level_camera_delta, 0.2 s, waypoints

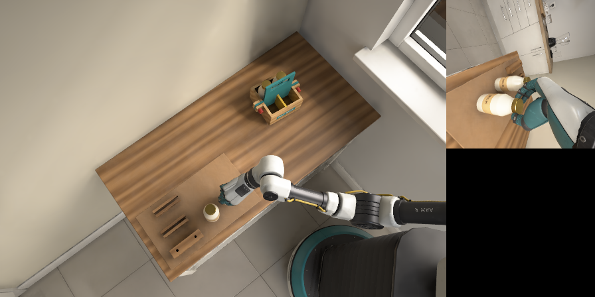R -4 1229 250, -39 87 31, -62 1 -79, 29, tips 15 24 124, 25 69 126, 6 67 125, -9 40 58, -21 40 53. Base. Camera 2170, -2 95 31, 100 2 0

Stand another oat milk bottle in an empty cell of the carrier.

R513477523500501501485t502528491i497484495m499487495r500501499l500501499 B500500500
